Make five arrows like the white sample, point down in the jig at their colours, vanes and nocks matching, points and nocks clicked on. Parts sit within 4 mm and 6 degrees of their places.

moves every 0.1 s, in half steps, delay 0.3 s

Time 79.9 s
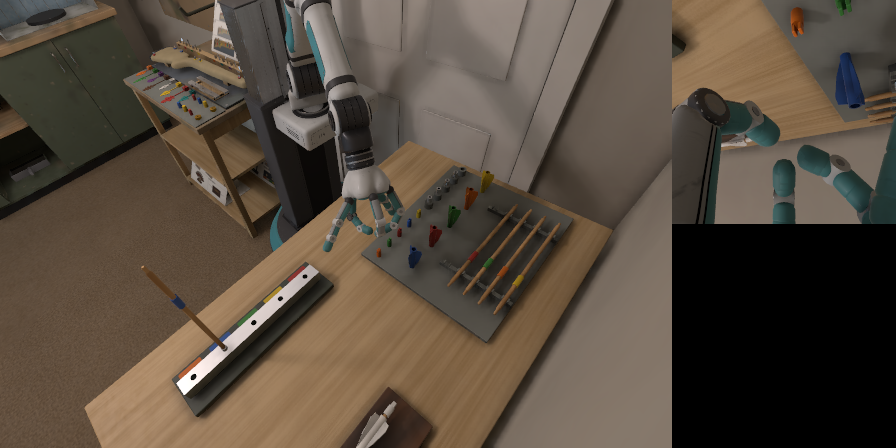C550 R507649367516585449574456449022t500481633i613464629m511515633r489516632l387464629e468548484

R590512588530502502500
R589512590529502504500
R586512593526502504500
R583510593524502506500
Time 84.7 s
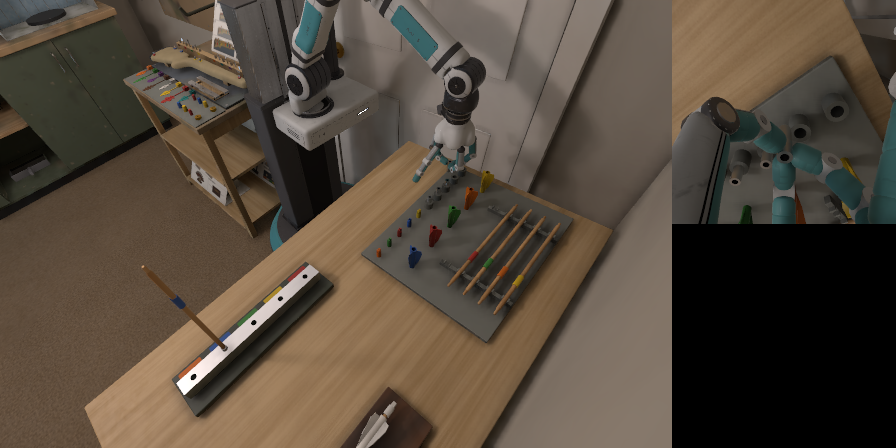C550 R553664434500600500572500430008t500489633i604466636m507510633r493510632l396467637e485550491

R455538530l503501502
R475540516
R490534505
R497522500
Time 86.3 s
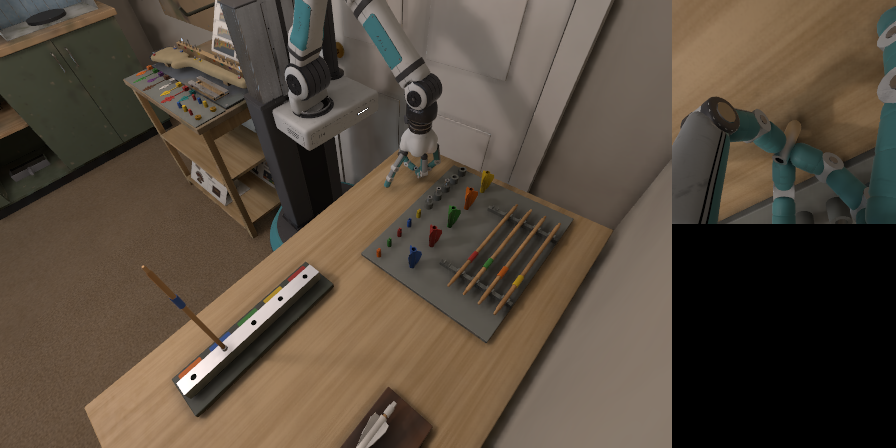C550 R537676441500600500572500431010t500488633i597469641m508510633r492511633l403469641e479548494

Rt500497500m502503500r498503500
Rt500492500i505498497m504505500r496506500l495498497
Ri510497493m504505500r496505500l490497493
Rt500495500i512496491r498503500l488496491
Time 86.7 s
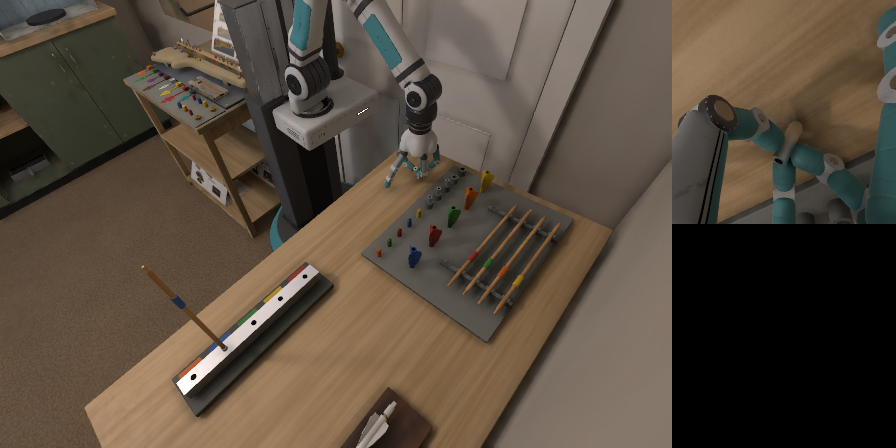C550 R536676441500600500572500431013t500486633i597469641m508512633r491512633l403469641e479548494

Ri510496492l490497492
Ri507497494l493498494
Ri504498496
R493496496i503499498l497499498
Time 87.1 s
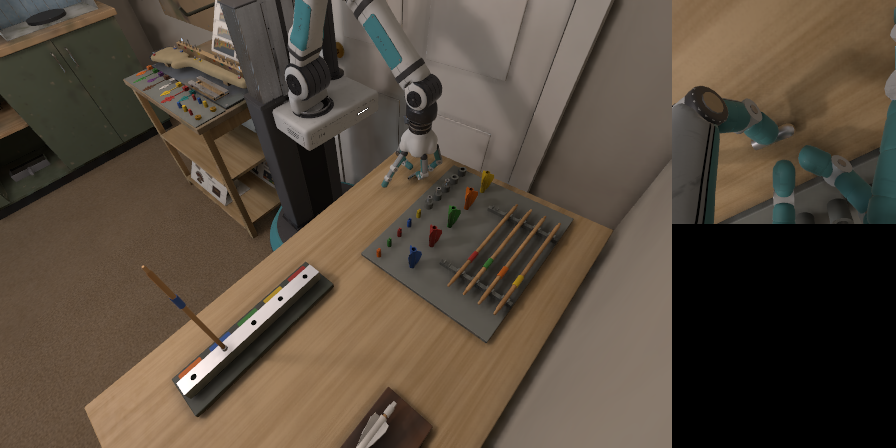C550 R536676441500600500572500431025t500479633i608465633m512516633r488517633l392465633e479548494

R487494488
R478490480
R473488476
R476490479l499499498
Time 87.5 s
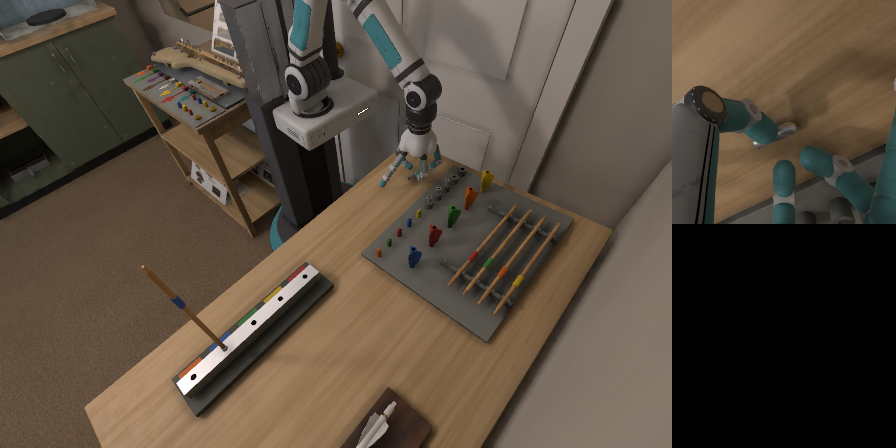C550 R535675440500600500572500431025t500479633i613463629m512517633r488517633l387463629e479548494

R482492484l498499498
R491496492
Rl497499497
Rl499500499
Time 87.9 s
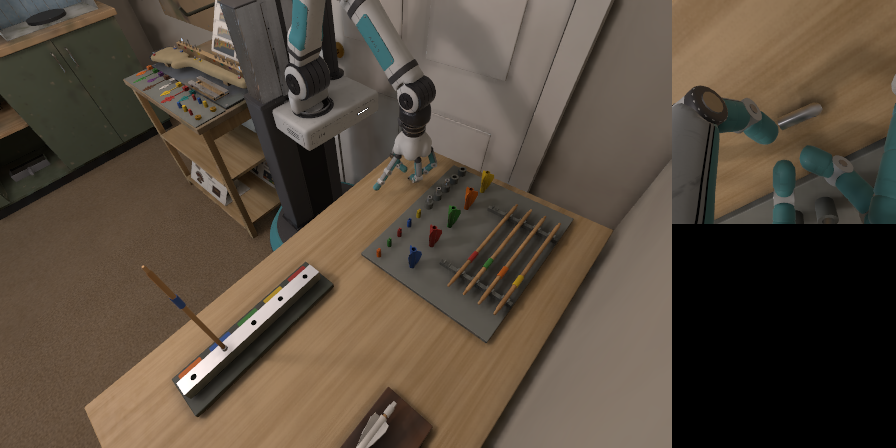C550 R531674435500600500572500431025t500479633i613463629m512517633r488517633l390464631e477547494

hold
Rt500502500m499499500r501499500l499500499
R503502505499506499500t500502499i499501501m499498499r501498499l499500499
R509506514497512500500t500502500i500501500m499499500r501499500l498499498
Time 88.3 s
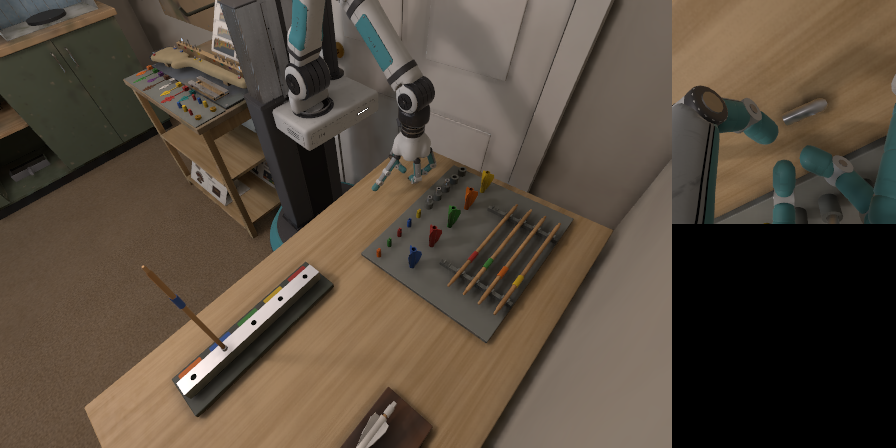C550 R531674435500600500572500431025t500479633i613463629m512517633r488517633l389464631e477547494

R514514520497518503500t500501500l497499497
R517520523497520503500i501500499
R511522518499516501500
R505522510499508501500
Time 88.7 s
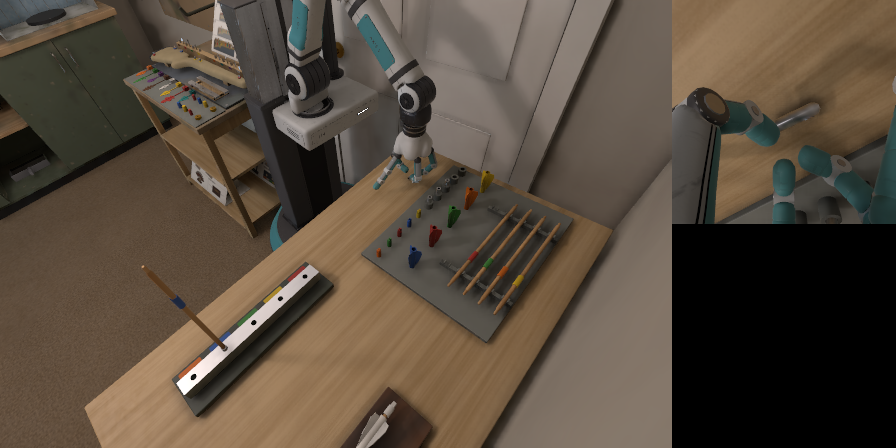C550 R533675438499600499566499425022t500481633i612464630m511516633r489515633l389464631e478547494

R500516503
R499508501t500502500m499498500r501498500l499500498
R497502500t500505500m497496500r503496500
Rt500505500m497496500r503496500
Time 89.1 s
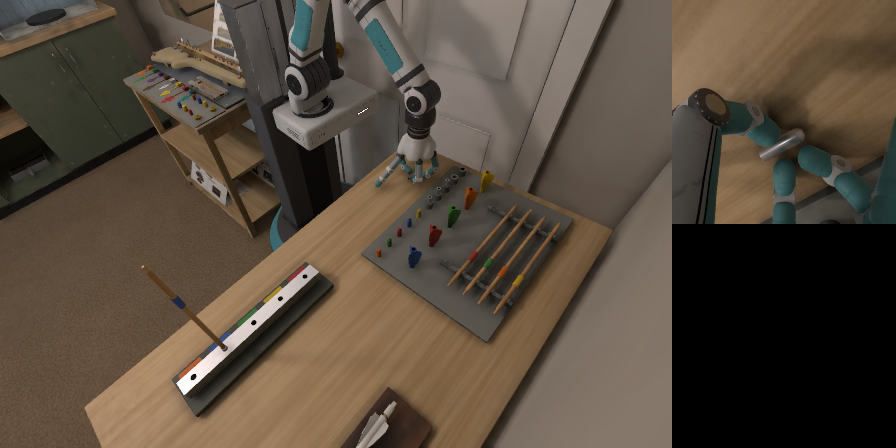C550 R535680440497600498560500420022t500481633i613464629m511516633r489515633l389464631e482549493

R499500499t500505500m497496500r503496500l497499497
Rt500505500m497496500r503495500
Rt500500499m497496500r503495500
Rt500502498i499500501m499499498r501498498l497499497
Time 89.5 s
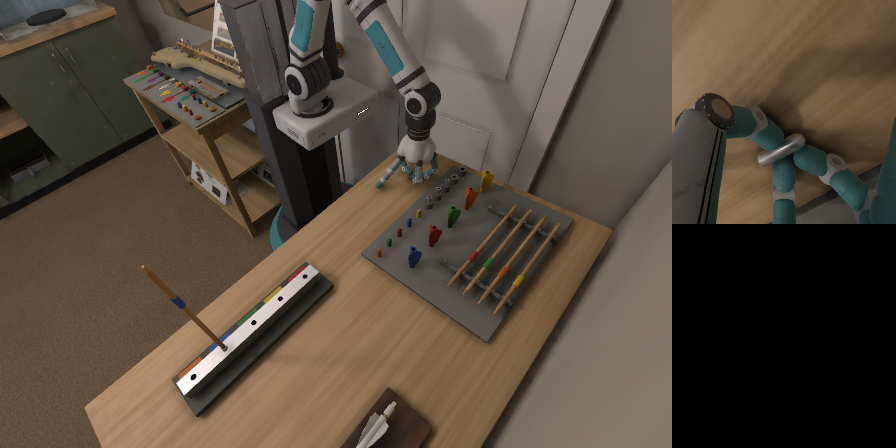C550 R535681440497600498561500420013t500486633i613464629m509512633r492512633l391465633e482549492

R497500500t500503497i496501504m499498497r501498497l500499500
R496494502i494501505r500499497l502500502
R499484501t500503498i494502505m500499499l503501502
R508470494i494502505
